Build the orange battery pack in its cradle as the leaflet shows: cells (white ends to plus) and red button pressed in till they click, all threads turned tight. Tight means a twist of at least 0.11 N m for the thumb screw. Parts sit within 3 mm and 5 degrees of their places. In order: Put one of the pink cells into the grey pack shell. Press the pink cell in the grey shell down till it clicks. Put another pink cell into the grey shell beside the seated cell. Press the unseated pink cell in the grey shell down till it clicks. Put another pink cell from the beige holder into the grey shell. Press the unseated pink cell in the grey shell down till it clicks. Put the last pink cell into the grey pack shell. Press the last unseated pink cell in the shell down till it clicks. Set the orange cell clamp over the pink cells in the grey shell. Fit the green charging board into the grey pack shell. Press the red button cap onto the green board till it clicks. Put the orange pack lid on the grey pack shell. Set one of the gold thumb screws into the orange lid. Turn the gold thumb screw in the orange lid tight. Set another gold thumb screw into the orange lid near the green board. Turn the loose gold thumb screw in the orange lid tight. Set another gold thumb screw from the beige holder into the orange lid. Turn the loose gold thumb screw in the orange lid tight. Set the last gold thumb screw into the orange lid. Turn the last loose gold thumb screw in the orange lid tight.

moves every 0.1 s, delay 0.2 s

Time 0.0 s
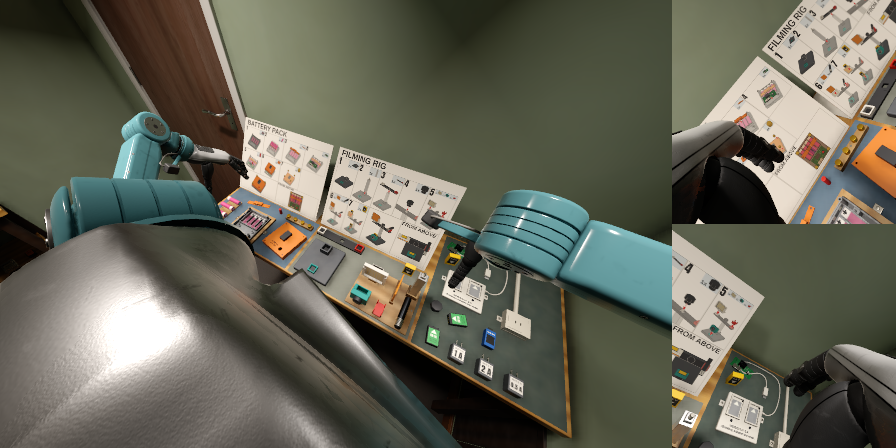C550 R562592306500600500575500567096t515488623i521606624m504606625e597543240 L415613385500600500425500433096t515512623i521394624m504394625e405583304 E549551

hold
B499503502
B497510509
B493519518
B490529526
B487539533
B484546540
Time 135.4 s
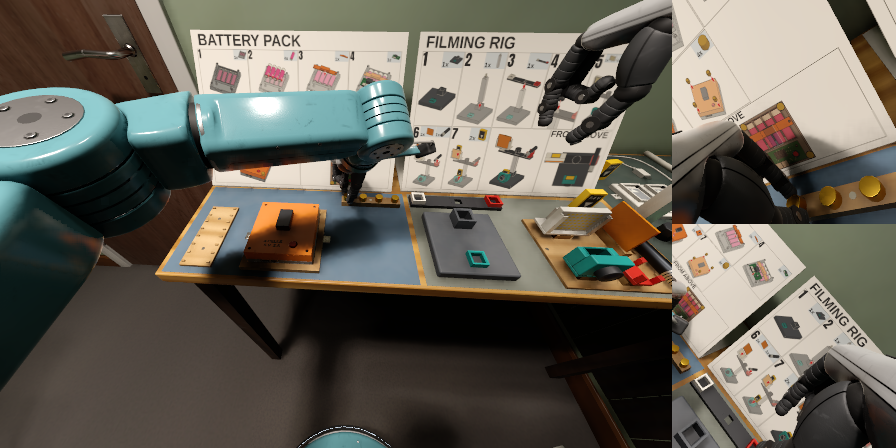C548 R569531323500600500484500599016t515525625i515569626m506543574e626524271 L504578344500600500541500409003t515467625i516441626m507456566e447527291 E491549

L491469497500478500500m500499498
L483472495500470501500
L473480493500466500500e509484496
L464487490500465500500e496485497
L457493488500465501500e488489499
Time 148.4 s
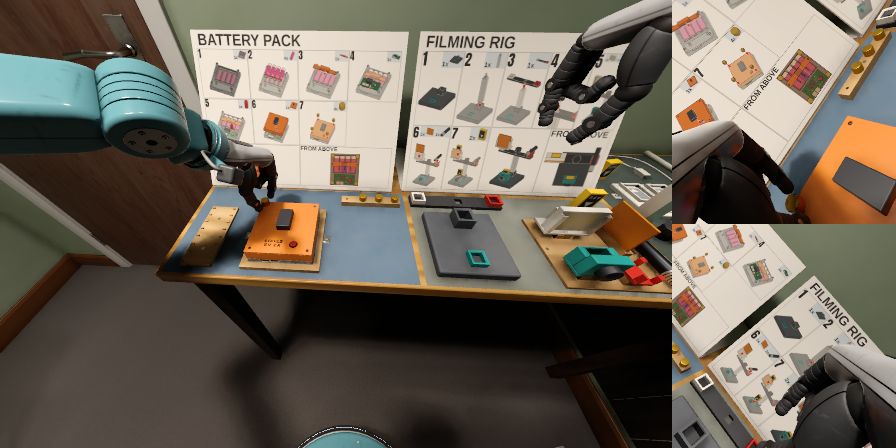C548 R569531322500600500484500599016t515525625i515569626m506543574e626524271 L464572332499600499463499407012t515472625i515434625m506456573e396509271 E491549

L500499500501441500500
L499500500500441501500e552497521
L500501499499441501500e554499518
L500501499499441501500e551503516
L500500499500441501500
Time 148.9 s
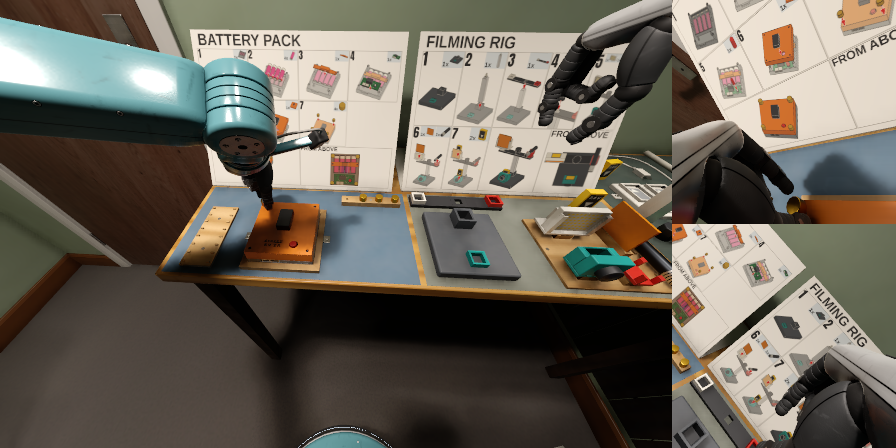C548 R569531322500600500484500599016t515525625i515569626m506543574e626524271 L464572333501600500566500425012t515472625i515434625m506456574e417506281 E491549

L501500499500441500500
L501501498500443500500t500498500i500502500
L501501499499462500500t500494500i500505500
Li500505500
Lt500495500i500506500
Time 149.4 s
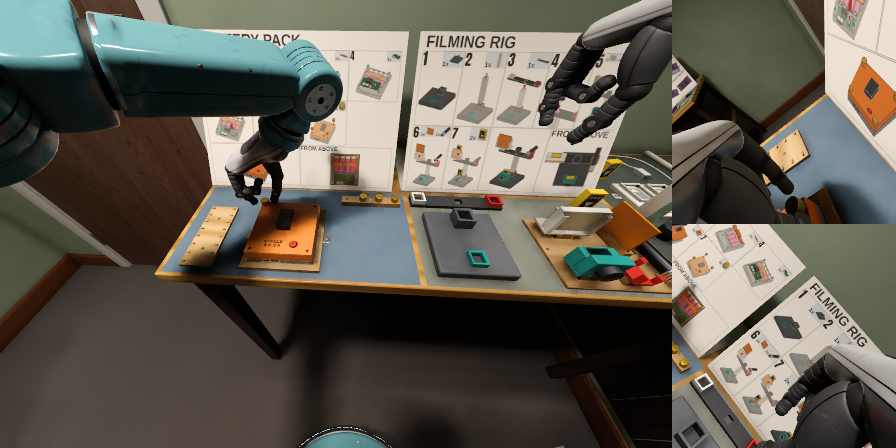C548 R569531322500600500484500599016t515525625i515569626m506543574e626524271 L464572332500600500598500521011t515472625i515434625m506456574e438513288 E491549

Lt500499500i501506500
Li500504500
Lt501494498i501505498
Lt501488496i501509496m500500497
L500501500500509500500t501484495i502512495
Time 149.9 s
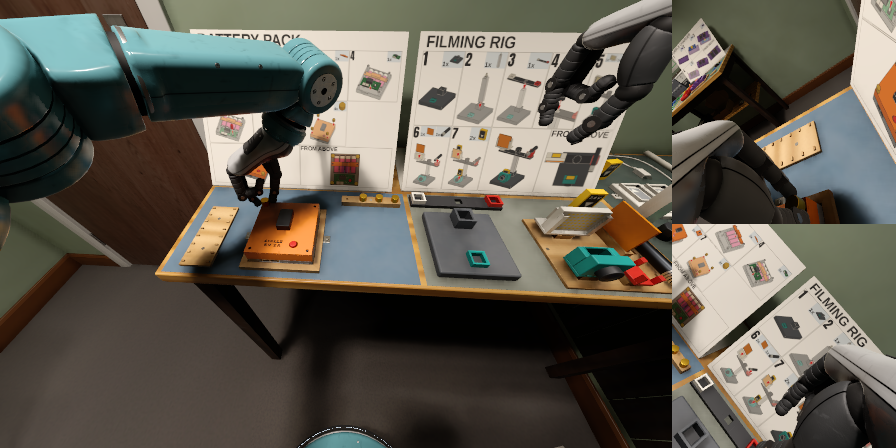C548 R569531322500600500484500599016t515525625i515569626m506543574e626524271 L464572332500600499594500533005t515468625i516440626m506456574e440515289 E491549

L500500500501531500500m500500497e486481493
L499500501500551500500t501486496m500500497e477472489
L499500500500559501500i502513496m500500497
L500500500500560500500m500500497
L500500501499560500500
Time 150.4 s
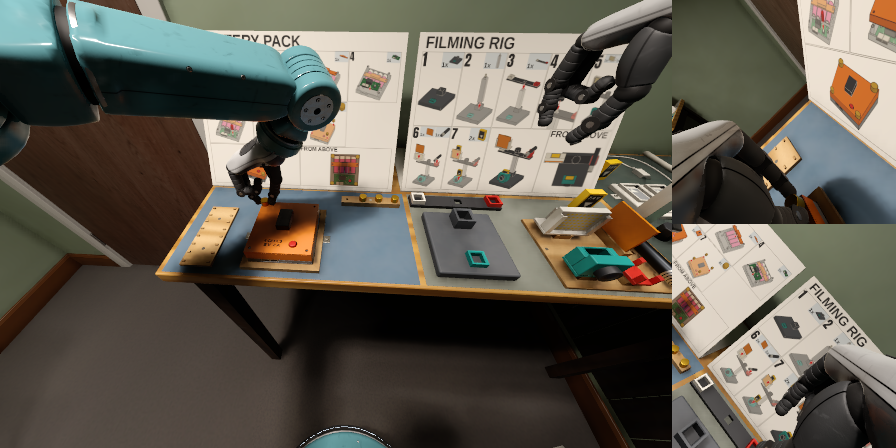C548 R568531323500600500484500599016t515525625i515569626m506543574e626524271 L464573333500600500600500494003t515466624i516441625m506456570e435509287 E491549

L500500501499560500500m500500497
L500501501500560499500
L500501500500559499500e448510479
L500501500500558499500m500500497
L500501500500556500500e462517482
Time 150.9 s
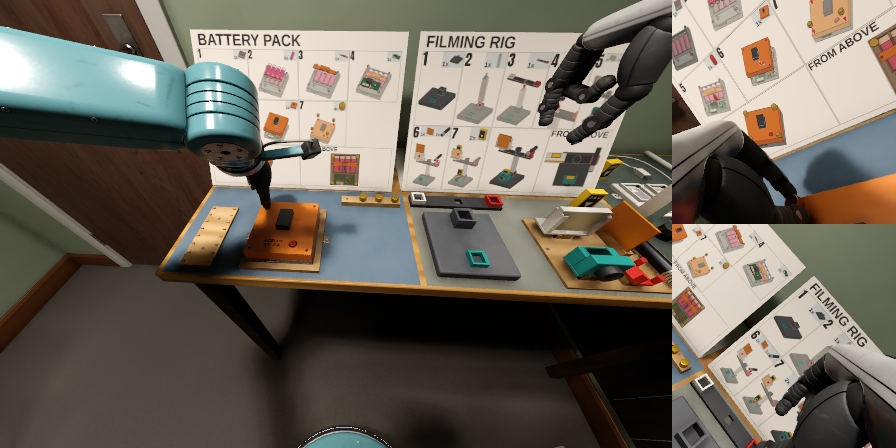C548 R569531322500600500484500599016t515525625i515569626m506543574e626524271 L464572333499600500530500405003t516466624i516441626m507456566e411506278 E491549

L500501500500551499500
L500501501499546499500
L500501501499542499500
L500501501500541499500e495519503
L500501501500542500500
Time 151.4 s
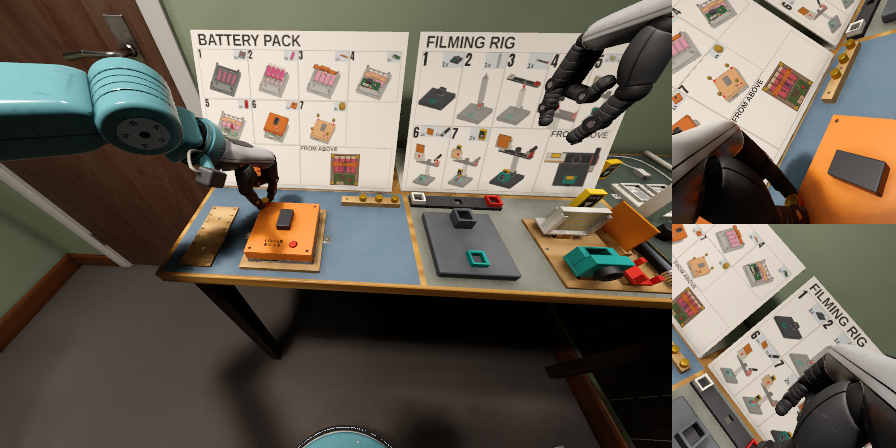C548 R569531322500600500484500599016t515525625i515569626m506543574e626524271 L464572332499600500442499419003t516466624i516441626m507456563e393514270 E491549

L500501501500545500500
L501501499499550500500t497487496m500499499
L502501497499555500500e530520526
L503501495498559501500t497487496i503515495
L502502492498561501500t501489496
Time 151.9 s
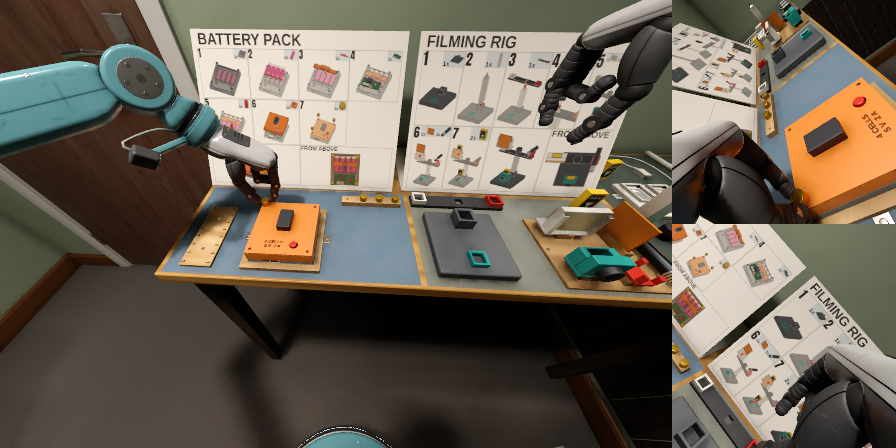C548 R569531322500600500484500599016t515525625i515569626m506543574e626524270 L464572334500600502401500486001t517464624i515440626m507455563e395526275 E491549

L499503490498562502500e561504527
L497504489497553503500t502496499i502508497m500500501e557499519
L496501494499528502500t503502501i500501499m500502503
L496502498499505502500t503510502i498492501m500501508
L495501499499492502500t504514502i498488501
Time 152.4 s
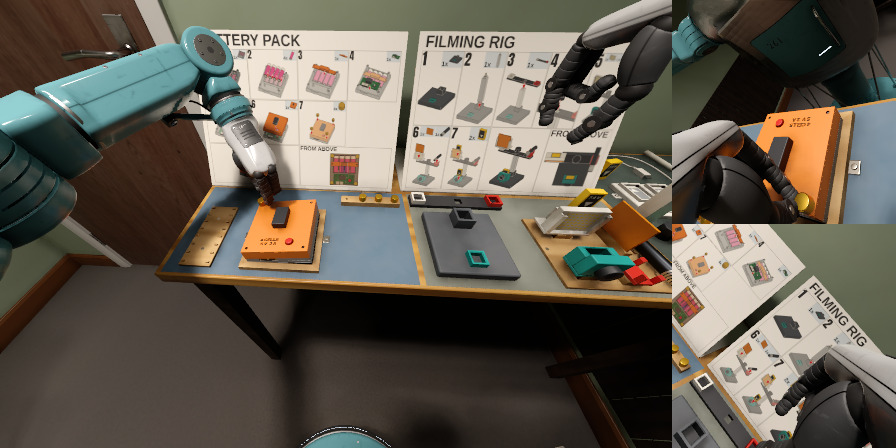C548 R568531322500600500484500599016t515525625i515569626m506543574e626524271 L465572333502600501433501575000t512457622i517447624m507455563e421530289 E491549

L496501499499480502500t505516503i498487502m500500505
L497501500500462502500t507514502i498488501
L498500500500447501500t505508501i499495501m499500502e444496477
L499500500500441500500t501501500i500497501m499500502
L499500500500442500500t499497500m500500502
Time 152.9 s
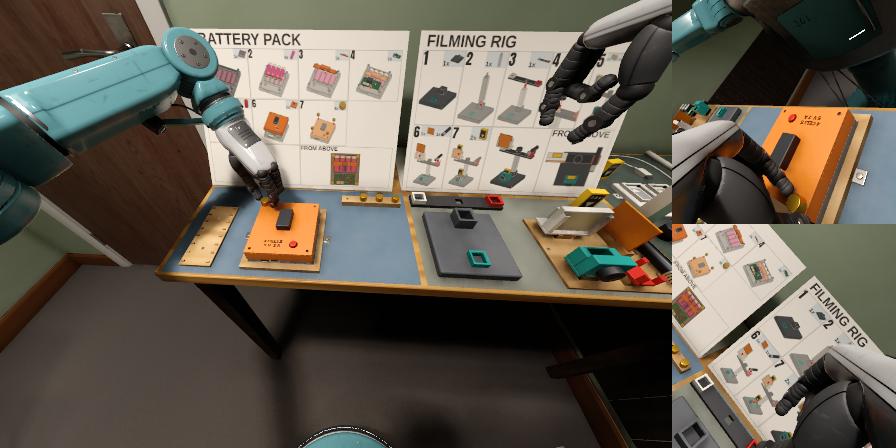C548 R569531322500600500484500599016t515525625i515569626m506543574e626524271 L464572332500600501416499554012t515473625i515435625m507456571e414530287 E491549

L499501500500444499500m500500502e464482472
L500501501500446499500m500500502e477469475
L500501500501451499500i499500500
L499500500501456499500i499501500e500462486
L499499500500458499500
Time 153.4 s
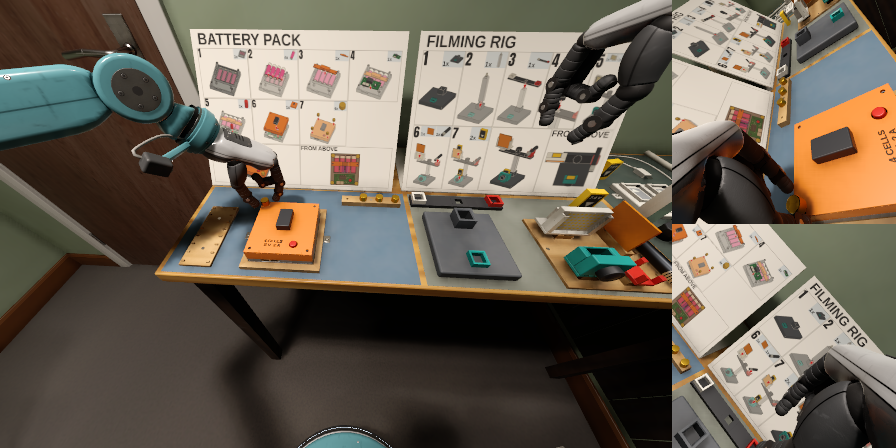C548 R569531322500600500484500599016t515525625i515569626m506543574e626524271 L464572332499600499414499449013t515472625i515433626m506456574e393521273 E491549

L500499500500458500500i500502500e511478499
L500500500500458500500e509499508
L500500501500454500500e515504515
L500500501500448500500
L501500501501443500500
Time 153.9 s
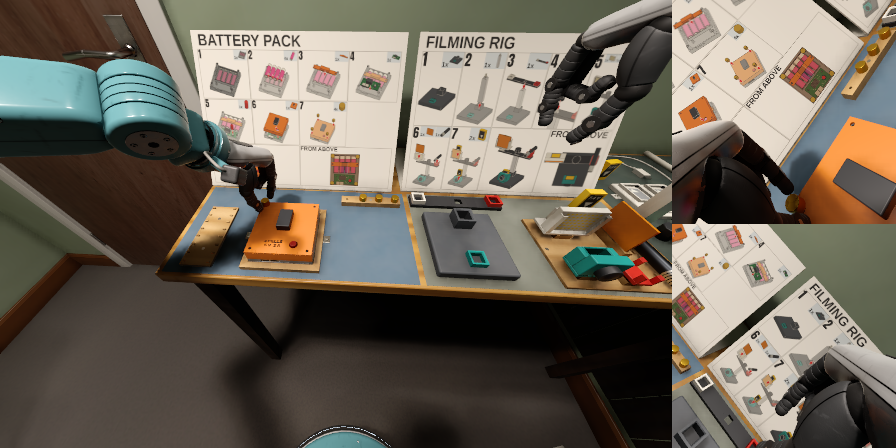C548 R568531323500600500484500599016t515525625i515569626m506543574e626524271 L464572332499600499466499406012t515472625i515434626m506456574e396509270 E491549

L500500500501441501500e548488521
L499500500500441501500
L499500499500441501500e553498518
L500501499500441500500e552501516
L501500499500441500500
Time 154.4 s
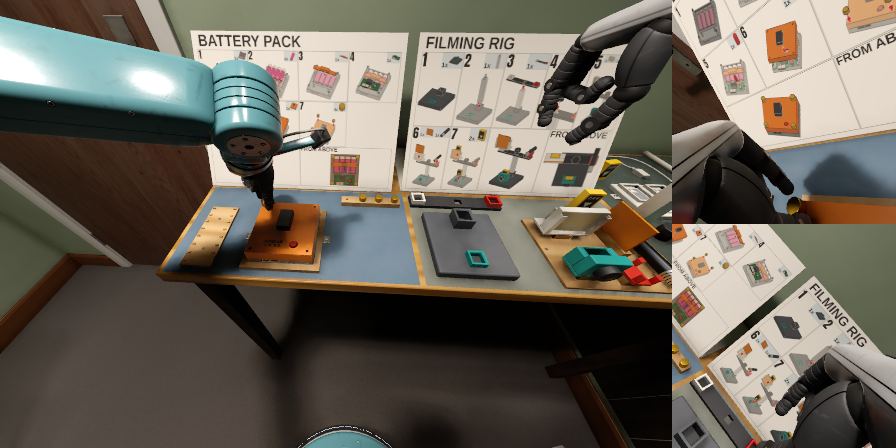C548 R568531323500600500484500599016t515525625i515569626m506543574e626524271 L464573333500600500569500427012t515472625i515434626m506456574e415507281 E491549

L501500499500441500500
L501501499500441501500
L500501499499455501500t500495500i501507500
L500501499499479500500
L500500499500496500500t500495500i501508500
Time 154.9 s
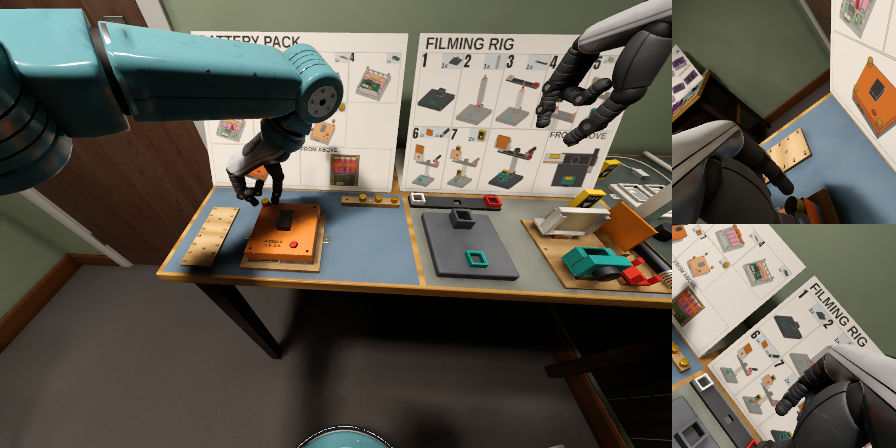C548 R568532323500600500484500599016t515525625i515569626m506543574e626524271 L464573333500600500597500524011t515472625i515435626m506456574e437513288 E491549

Lt500494500i501508500
Lt500496499i500505499
Lt501492497i502509496m500500498
L500501500t501487495i502514493m500500497
L500501500500504500500t501485495i502514493m500500497
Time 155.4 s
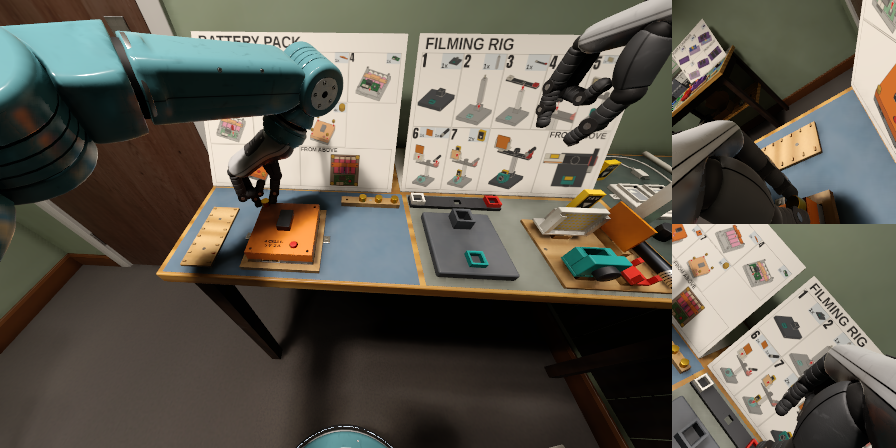C548 R568532323500600500484500599016t515525625i515569626m506543574e626524271 L464573333500600500594500533004t515468625i516442627m506456574e440515289 E491549

L500500501500524500500t501486496m500500497e488487495
L500500501500546500500t501487496m500500497e479474490
L499500501500558500500m500500497
L499500501500560500500t500488496m500500497
L500500501500560500500
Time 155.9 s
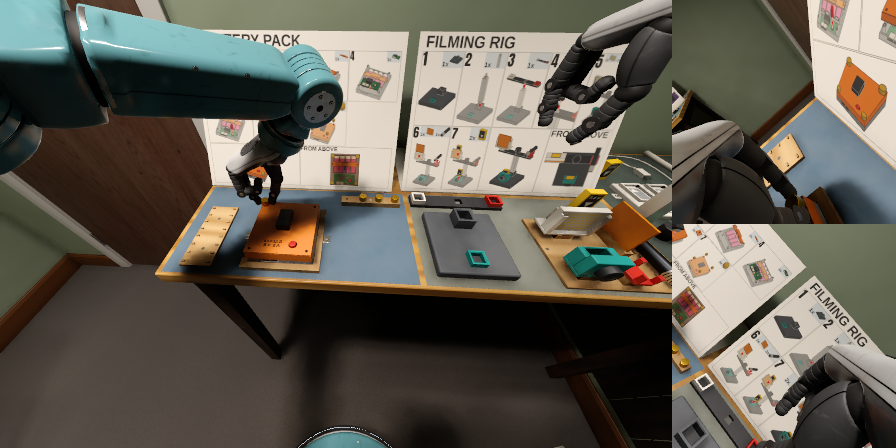C548 R568531322500600500484500599016t515525625i515569626m506543574e626524271 L464572332500600500599500489003t516467624i516442626m506456570e436509287 E491549

L500500500500560500500t499488496m500500497
L500500500500560500500e448502481
L500500500500559500500
L500501500500558500500t498488496m500500497e452513479
L500501500499557500500
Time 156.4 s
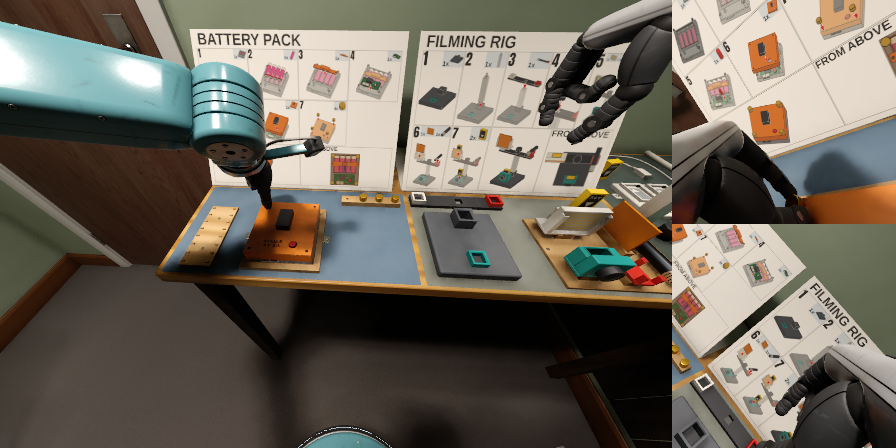C548 R569531322500600500484500599016t515525625i515569626m506543574e626524271 L464572332500600500536500407003t517467624i516442626m506456566e412505278 E491549

L500500500500552499500
L500500501500547499500
L500500501500543499500
L500500501500542499500t499490497i503514495m500499499e493518501
L499500501500542499500t499489497i503515495
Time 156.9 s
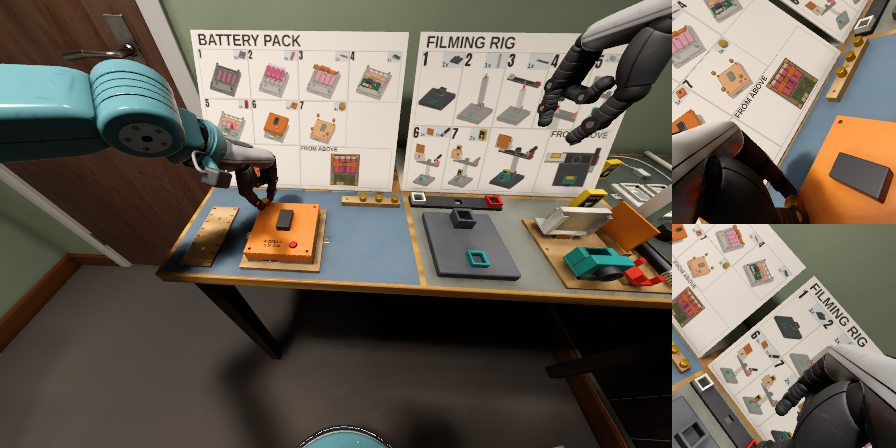C548 R569531323500600500484500599016t515525625i515569626m506543574e626524271 L464573332499600500446499416003t516466624i516441626m506456563e393514270 E491549

L500501501500543500500
L501501499500548500500t497490497i502514495e515526519
L501501498500554501500t497488496i503515494
L502501496499558501500e539516528
L501502493499561501500t501493498i503515495e551509531
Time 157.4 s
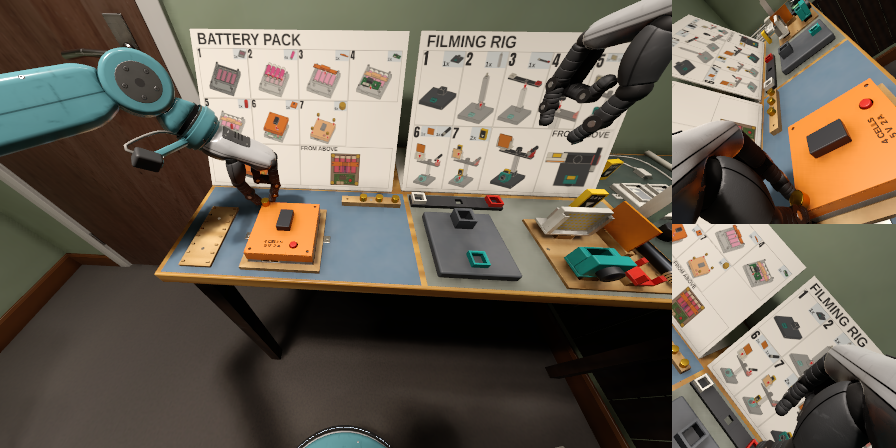C548 R569531322500600500484500599016t515525625i515569626m506543574e626524270 L464572333500600501402500480002t515465624i516441626m506455562e394525274 E491549

L499503491498562502500t503495499e560504528
L497504489498558503500i502510497e561502523
L496502493499536502500t502500500i500503498m500500502
L496502497499512502500t503507502i499493501m500501507
L496502499499495503500t503512502i498487501m500501507
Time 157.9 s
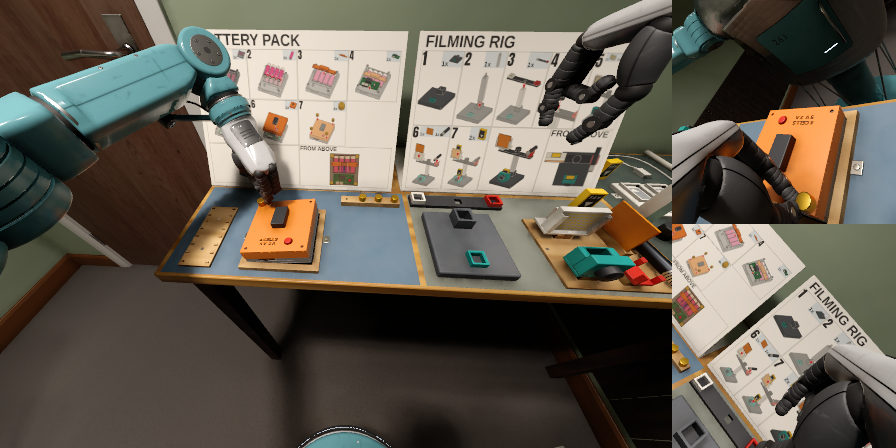C548 R568531322500600500484500599016t515525625i515569626m506543574e626524271 L465572333502600501432501573000t512459622i517449624m506455562e420530289 E491549

L496502499500484503500t504513503i498486502m500501509
L496502500500467502500t506512502i498486502
L497501500500451501500t506508501i499493501m500501504e445497479
L499500500500442501500t501502500m500500502
L500500500500441500500t499499500
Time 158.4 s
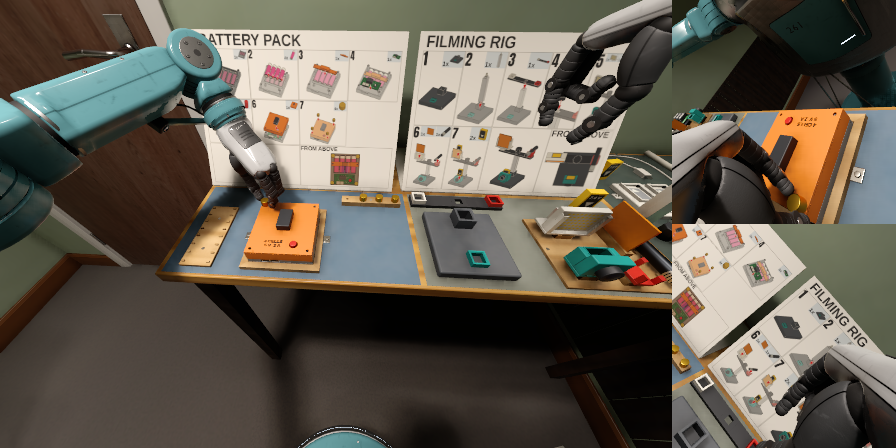C548 R569531322500600500484500599016t515525625i515569626m506543574e626524271 L464572332500600500414500551012t515473625i515435625m507456573e416531288 E491549

L500501501500443500500t499497500e461482471
L499501501500445499500
L499500500501450499500i500500501e486465479
L500500500501456499500i500501500
L500499500501459500500i500502500
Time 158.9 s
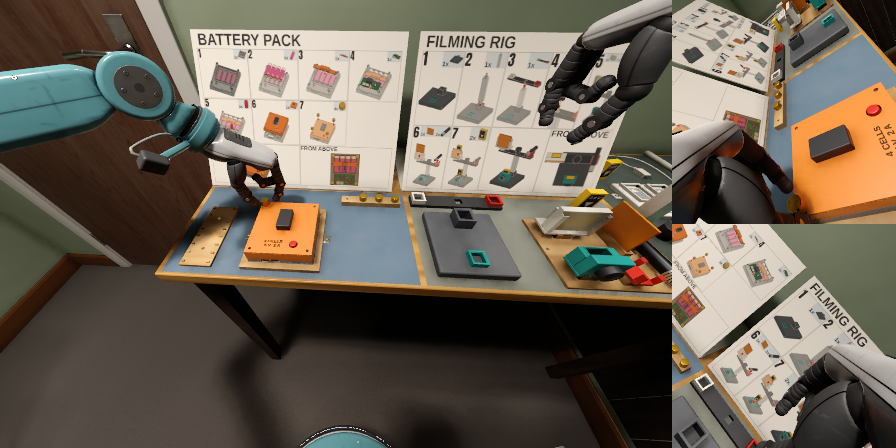C548 R569531322500600500484500599016t515525625i515569626m506543574e626524271 L464572333499600499412499453013t516472625i515433625m507456574e393523274 E491549

L500501500500459500500
L500500500500459500500e510488503
L500499500500456499500e510503511
L500500500500450499500
L502499500500444500500
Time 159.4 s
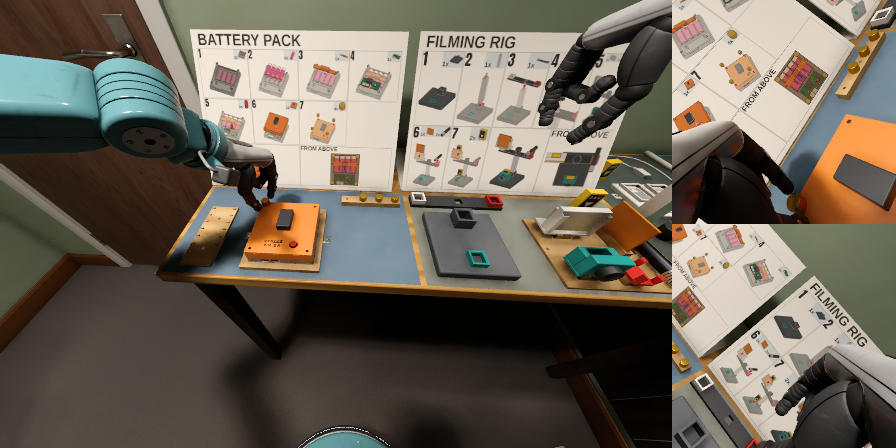C548 R569531322500600500484500599016t515525625i515569626m506543574e626524271 L464572333499600500467499406012t512472624i515434626m507456574e396508270 E491549

L503499499500442500500t507499500
L504500499501441500500t511500501e551492522
L505500499500441500500e556494520
L502501499499440501500t508501501e554499517
L500501499500440500500t501500500
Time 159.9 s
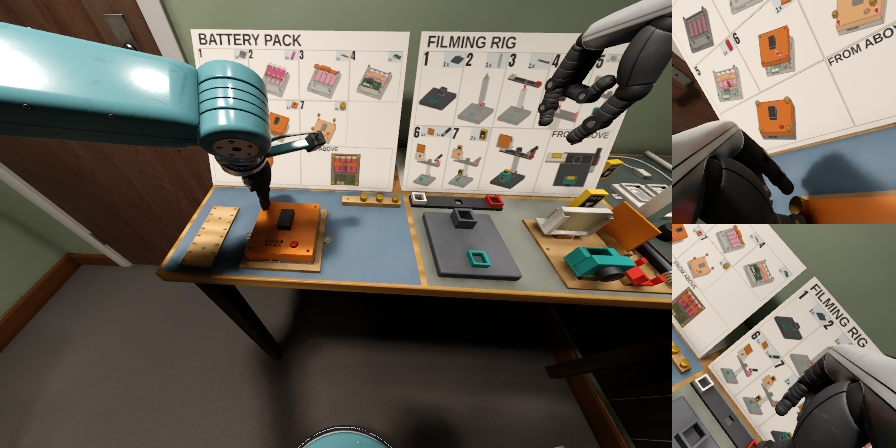C548 R569531322501600500484500599016t515525625i515569626m506543574e626524271 L464572333501600500562500422011t514471624i515434626m507456574e413507280 E491549

L500500499500441500500t498500500e544512513
L501500499500442500500e536522513
L501501499499447501500t498496500i500505500
L500502498499469501500t499495500i501506500
Lt500495500i501507500
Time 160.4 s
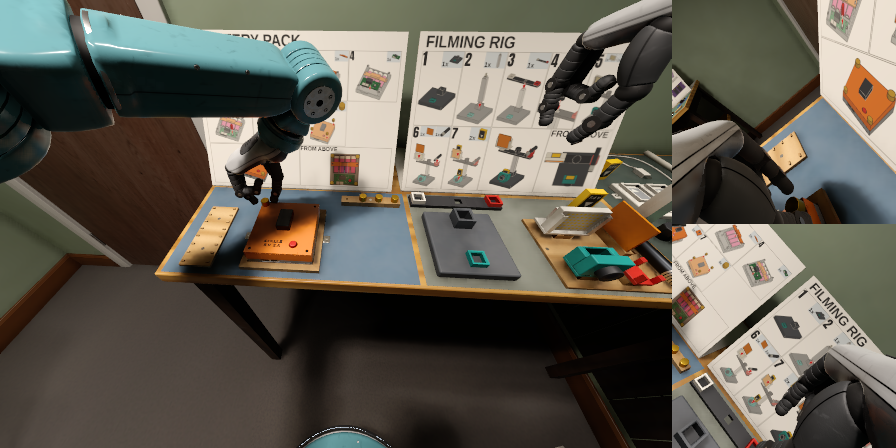C548 R568531322500600500484500599016t515525625i515569626m506543574e626524271 L464572333501600501600499507011t516471625i515434626m507456574e436511287 E491549

Lt500494500i501507500
Lt500500499i501506500
Lt500495498i500505498m500500499
Lt500490496i501509496m500500497
Lt501484495i502513494
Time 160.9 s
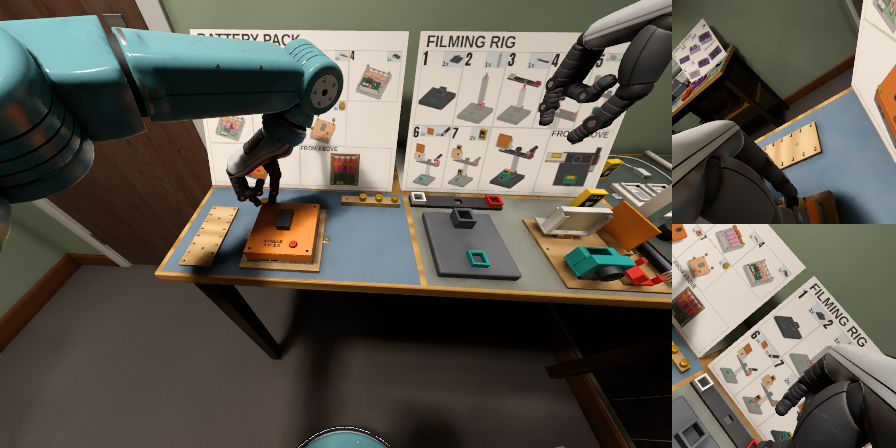C548 R569531322500600500484500599016t515525625i515569626m506543574e626524271 L464572332499600500594500534005t515468625i516441627m507456574e440515289 E491549

L501500501500515499500m500500497
L500500501500539499500t501486496m500500497e483476491
L500500501500555500500m500500497
L500500500500559501500m500500497
L500501501500560500500
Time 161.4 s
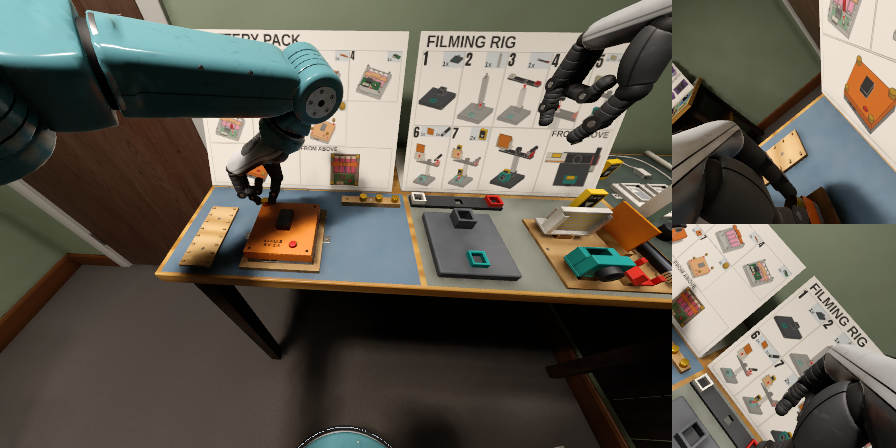C548 R568531323500600500484500599016t515525625i515569626m506543574e626524271 L464573333500600500600500498003t516466624i516441625m507456570e437511288 E491549

L500501501500560499500m500500497
L500501500500560500500e448500482
L500501500500560500500
L500501500500559500500t499487496m500500497e450512479
L500501500500558499500
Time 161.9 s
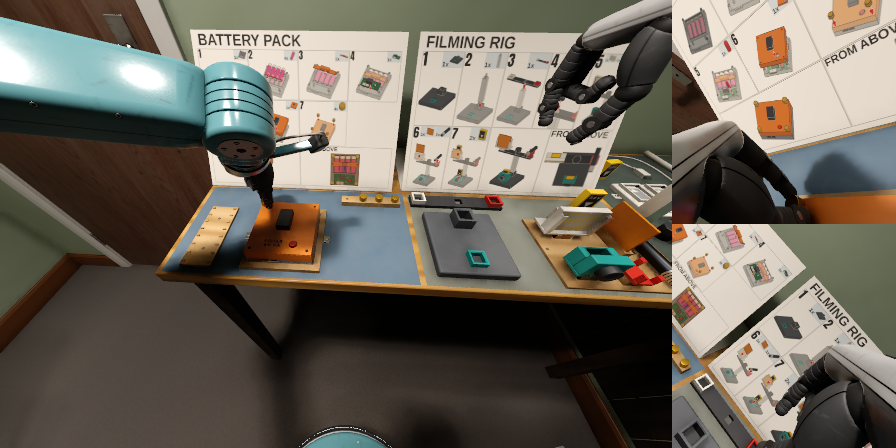C548 R569531322500600500484500599016t515525625i515569626m506543574e626524271 L464572333500600500544500410002t517466624i516441625m507456566e414505280 E491549

L500501501500554499500e465517483
L500501501500548499500t499488496m500499498
L500501501500544500500
L500501501500543500500
L500501501500542500500e497521505
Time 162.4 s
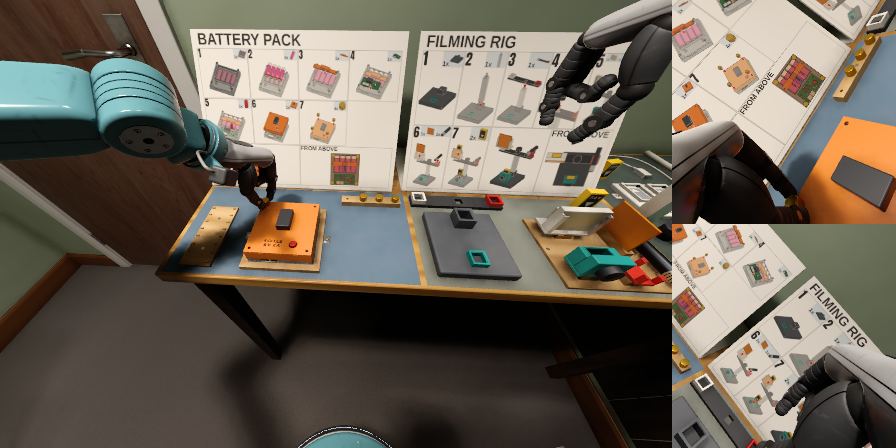C548 R569531322500600500484500599016t515525625i515569626m506543574e626524271 L464572332500600500458500409003t516466624i516441625m507456563e394513270 E491549

L500501501500542499500
L500501500500546500500
L501501498500552500500e522524523
L502501497499556501500t496488496
L502501494499560501500e547512531
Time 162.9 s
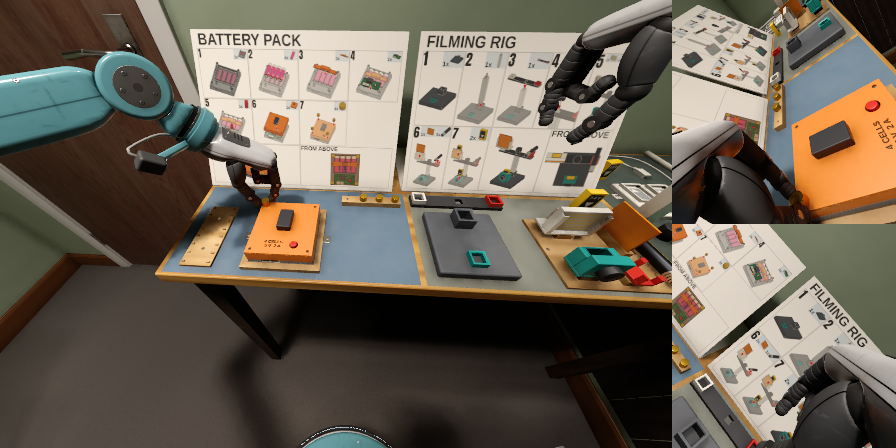C548 R569531322500600500484500599016t515525625i515569626m506543574e626524270 L464572333500600501404500473003t517466624i516441625m507455562e393525274 E491549

L501502492498562501500t502492498e557506529
L499503490498562502500e565502526
L498503492499546502500t503499500i501506498m500500502e551500516
Lt504505501i500498500
L496502498499500502500t504511503i499490502m500503507
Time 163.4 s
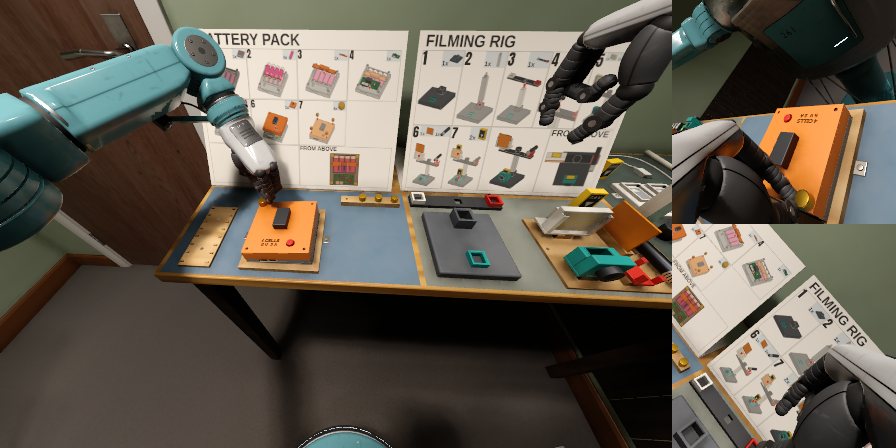C548 R568531322500600500484500599016t515525625i515569626m506543574e626524271 L465572333502600501429501570000t512458622i517447623m507455562e418530288 E491549

L495501499499489502500t504513503i499487502m499501506
L496501499499474502500t505513503i498487502
L498501500500456502500t506509501i499491501m500500502
L499500500500445501500t501503500i498493501m500500502e442496474
L499501500500441500500t500499500m500500502
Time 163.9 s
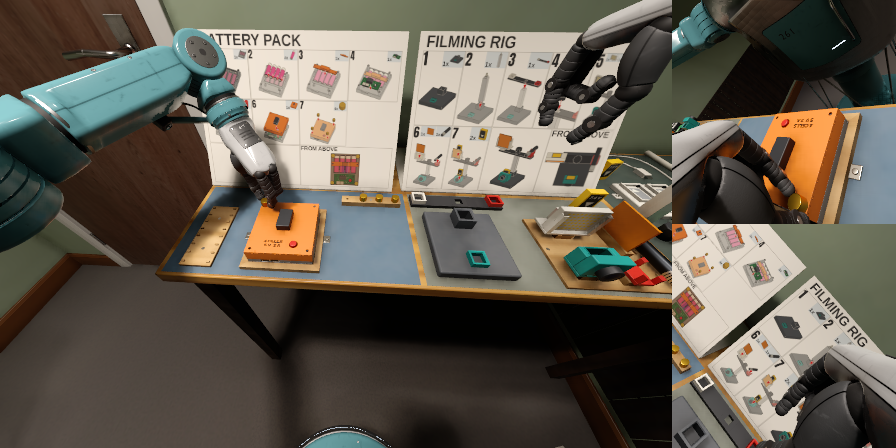C548 R569531322500600500484500599016t515525625i515569626m506543574e626524271 L465572332500600500418500557010t515472625i516436625m506456569e418531288 E491549

L499501500500442499500t499498500m500500502e456485471
L500501500500444499500m500500502
L500501501500448499500i500499500m500500502e481468477
L499501500500454499500i500501500m500500502
L499499500500458499500i501503500
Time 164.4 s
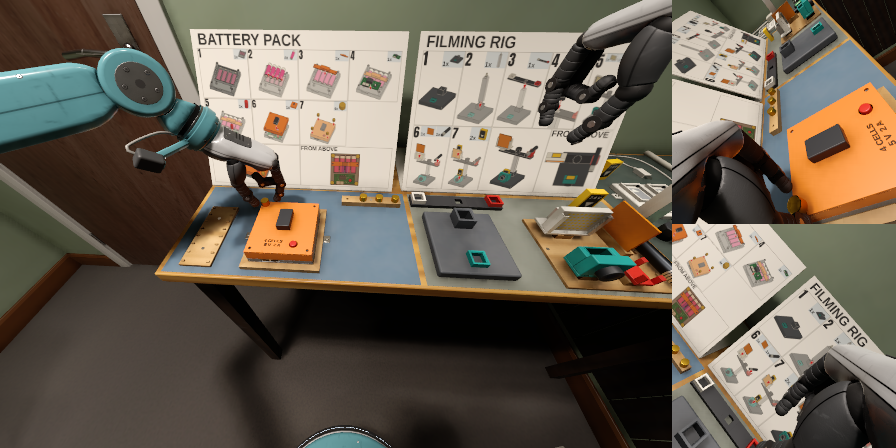C548 R569531322500600500484500599016t515525625i515569626m506543574e626524271 L465572333499600500408499460013t515472625i514431626m506457572e394524274 E491549

L500500500500459500500e509467493
L500500500500459500500i500503500e513477500
L500499500500458500500e511498509
L500500500500453500500e517504516
L501500500500446500500t504499500
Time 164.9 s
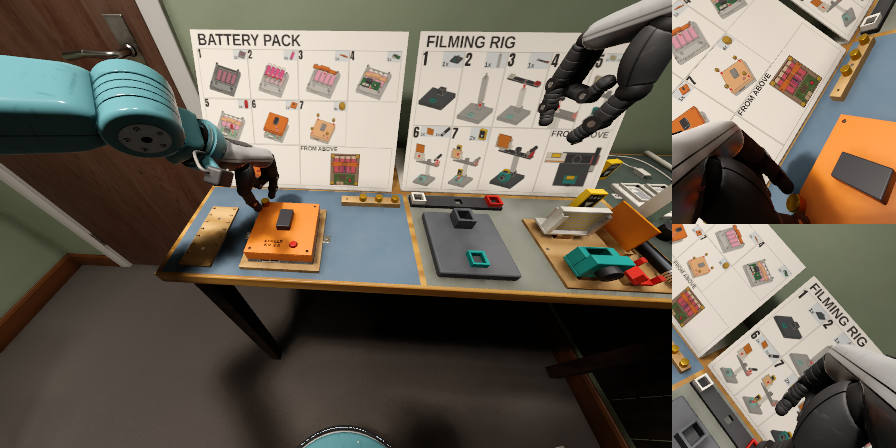C548 R569531322500600500484500599016t515525625i515569626m506543574e626524271 L464573333500600500462500408012t513472625i515434626m506457574e395509269 E491549

L503499500500442500500t506499500
L504499500500441500500t510500500e549490522
L505500499500441500500t513500501e553494521
L504501499500441501500t511502501e553497517
L500501499500440500500e551503516
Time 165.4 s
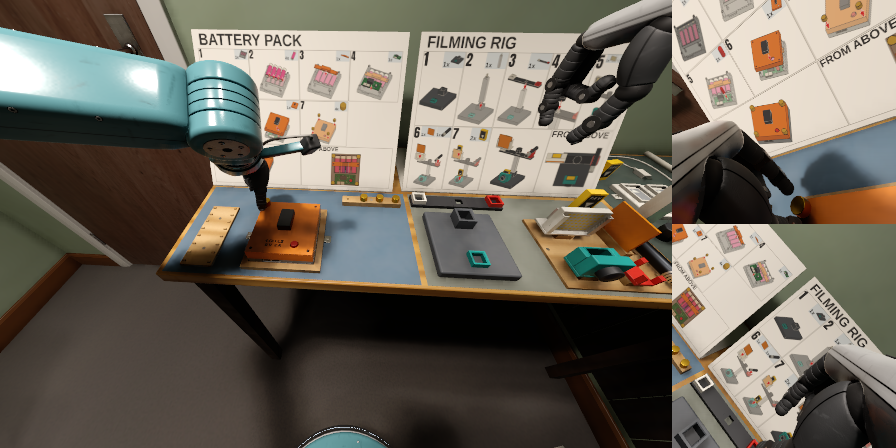C548 R569531322501600500484500599016t515525625i515569626m506543574e626524271 L464572333501600500555499416010t512471624i515435626m506457574e411507279 E491549

L499500499500440500500t499500500
L500501498499441500500t498500500e541515512
L502501498499443500500t497499500i500503500e534524512
L501500499500460501500t499496500i501506500
L500501500499483501500i501507500
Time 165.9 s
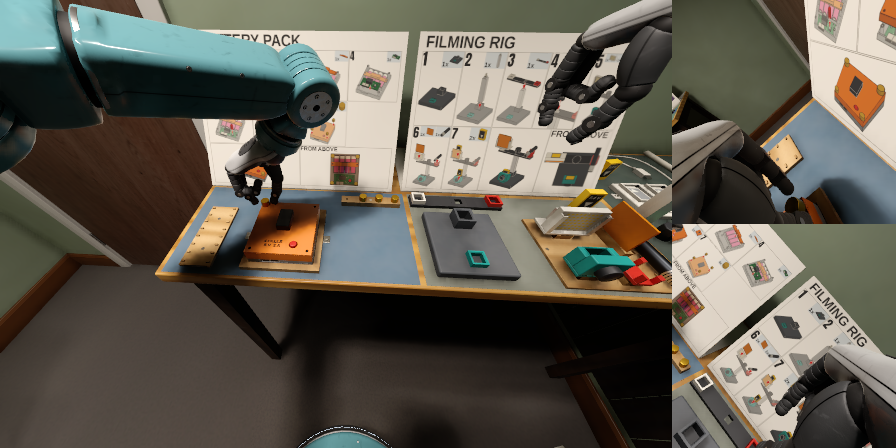C548 R568531323500600500484500599016t515525625i515569626m506543574e626524271 L464572333501600500600499509011t516471624i515435626m506457574e435510287 E491549

Lt500496500i501507500
L500501499500501500500t500496500i501507500
Lt500497499i501505498
Lt500492497i501509496m500500498
Lt501487495i502513494m500500497
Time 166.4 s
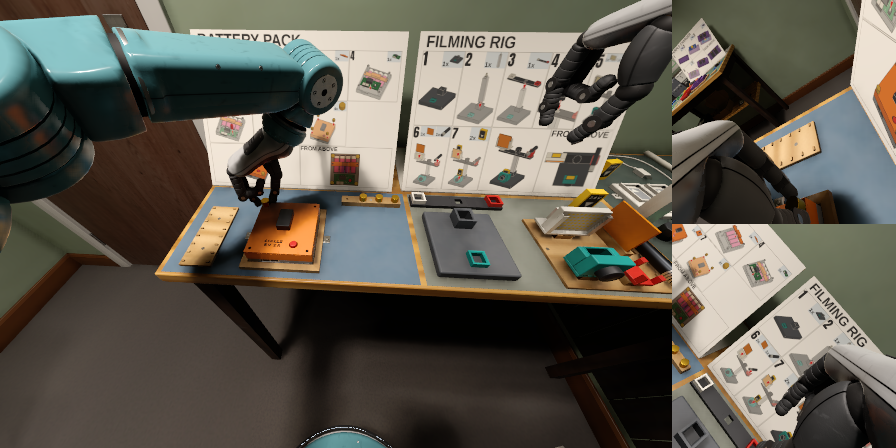C548 R569531322500600500484500599016t515525625i515569626m506543574e626524271 L464572332500600500594500533004t515468625i516441627m506457574e440515289 E491549

L501501500500508500500t501487496m500500497
L501500501500529500500m500500497e488484494
L500500501500549500500m500500497e475473488
L500500500500559500500t500489497i502514495m500500497
L500500500500560500500
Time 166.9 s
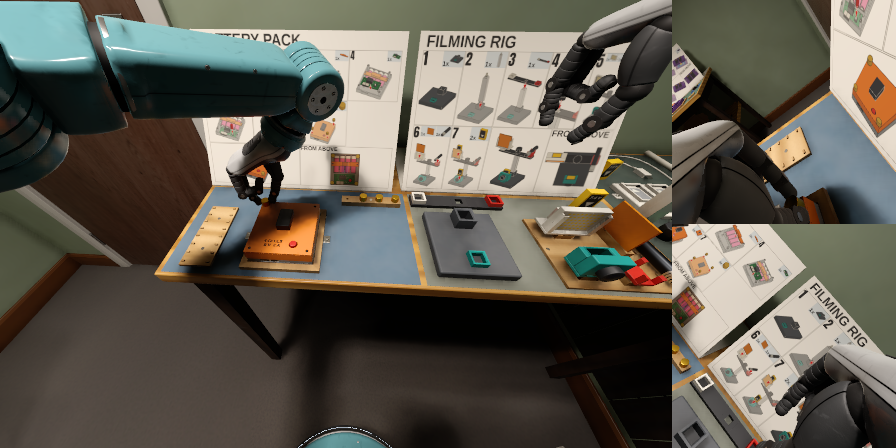C548 R569531322500600500484500599016t515525625i515569626m506543574e626524271 L464572333500600500600500506002t516467624i516442625m507456570e438512288 E491549

L500500500500560500500m500500497
L500500500500560500500
L500501500500560500500e449503481
L500501500499559500500t498488496m500500497
L500501500499558500500
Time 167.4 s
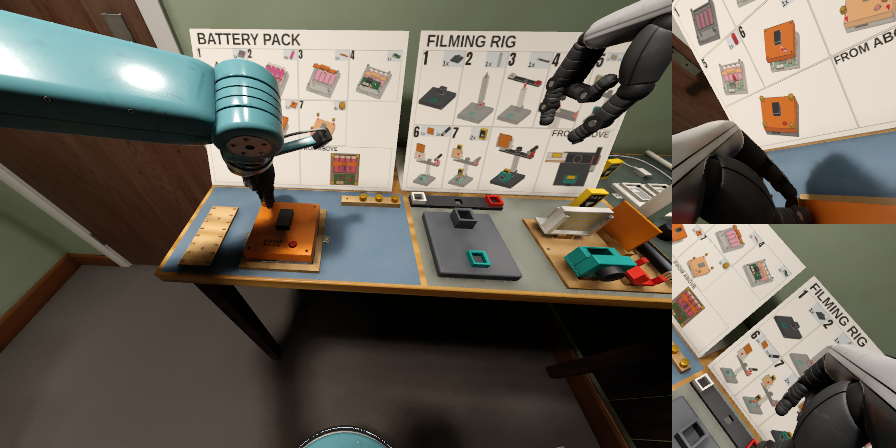C548 R569531322500600500484500599016t515525625i515569626m506543574e626524271 L464572333500600500552500414003t517467624i516442625m507456566e416505280 E491549

L500501500500556499500e459518481
L499500500500551499500t499489497m500499498
L499500501500546499500
L499501502500543499500
L499501501500541499500e494522503
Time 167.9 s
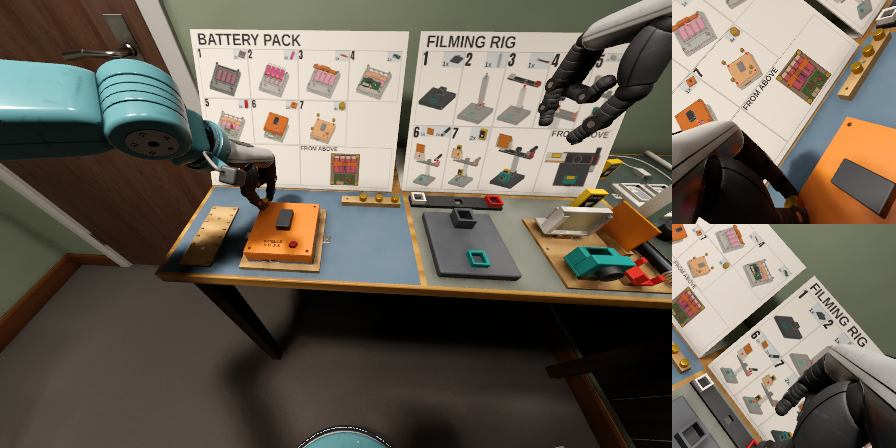C548 R569531322500600500484500599016t515525625i515569626m506543574e626524271 L464572332499600500456499410003t516467624i516442626m507456563e395512271 E491549

L499501501500541499500
L500501501500544499500t498490497i502512496e508524514
L501501499499549500500t496489496i502514495
L502501498499554501500t496488496i503515495
L502501495499559501500e542516530
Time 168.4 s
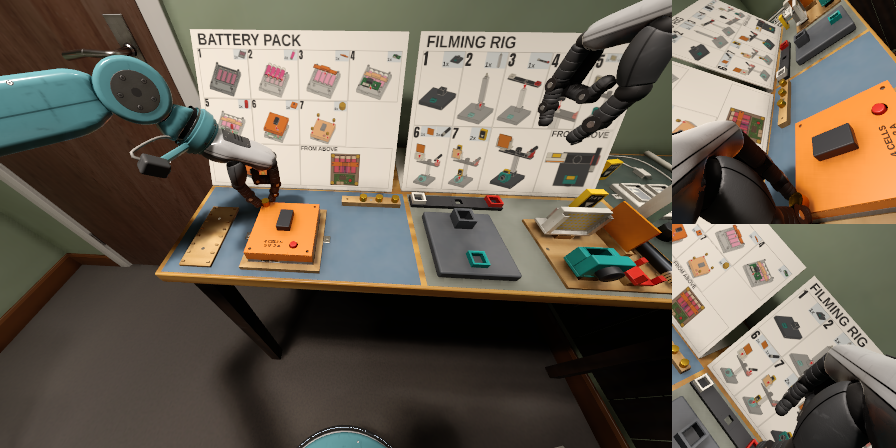C548 R569531322500600500484500599016t515525625i515569626m506543574e626524270 L464572333500600501406500466004t518467624i516441626m507455562e393524273 E491549

L501502493498561501500t501493498e553508530
L499503491498562502500t502495499e562503527
L497503489498555502500t502498500m500500501e558501520
L496501494498531502500t503502501i500502499m500501504
L496502497498507502500t503508502i498492501
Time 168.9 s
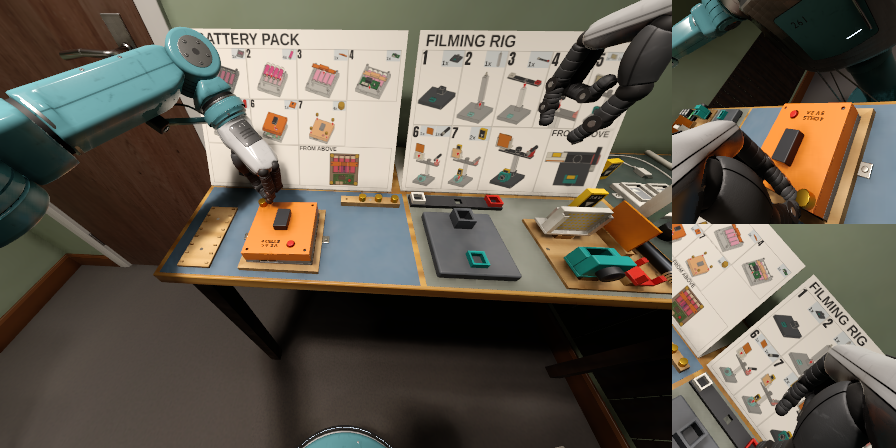C548 R568531322500600500484500599016t515525625i515569626m506543574e626524270 L465572333501600501417500556000t513458621i517448624m507455562e415530287 E491549

L496502499499492502500t504512503i498486502m499500507
L496502499500481502500t504513503i498486502m500500505
L497502500500465502500t507512502i499487501m500500503
L498501500500451501500t506507501i499493500m500500502e446498479
L499501500499445500500t501501500m500500502
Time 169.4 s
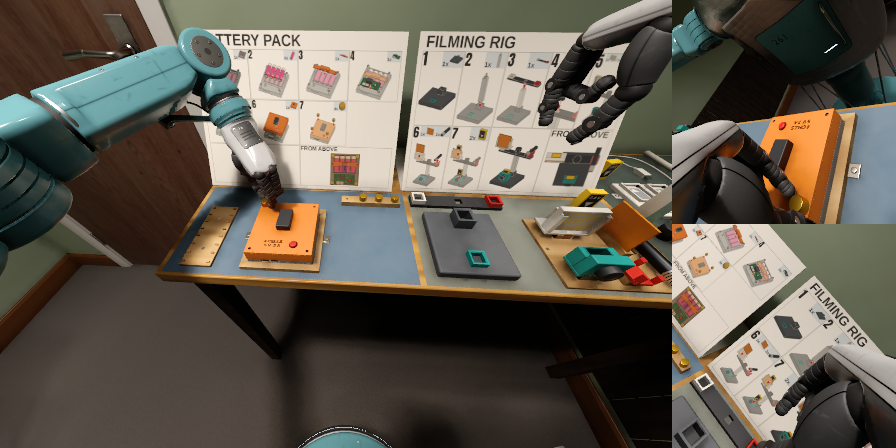C548 R569531322500600500484500599016t515525625i515569626m506543574e626524271 L465572332500600500423500563009t514471624i516437625m506456570e420531289 E491549

L499501501499444499500t499498500e453490472
L499501501500444499500m500500502
L499501501500446500500m500500502e473473474
L500501501500452499500i499500501
L500501501500457499500e496465485
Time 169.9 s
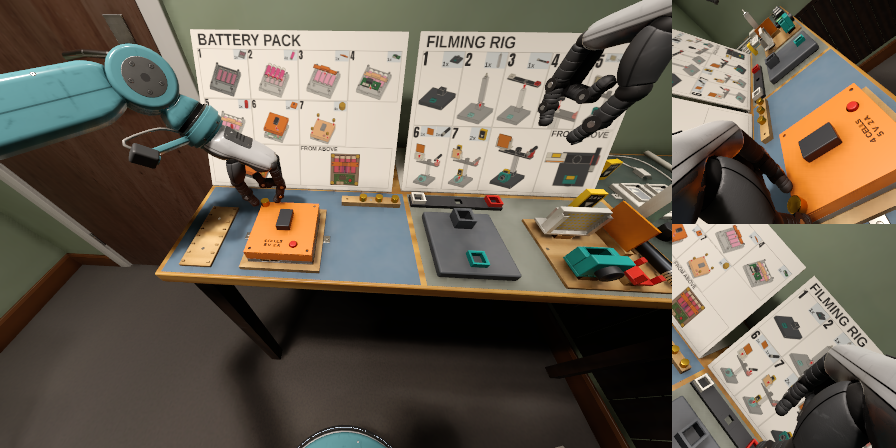C548 R569531322500600500484500599016t515525625i515569626m506543574e626524271 L464572333499600500404499472013t516472625i515432625m507456572e396527276 E491549

L500500500500459499500i500503500
L500499499500459500500
L500499500500459500500e510486502
L500500500500455500500
L500501501500449500500
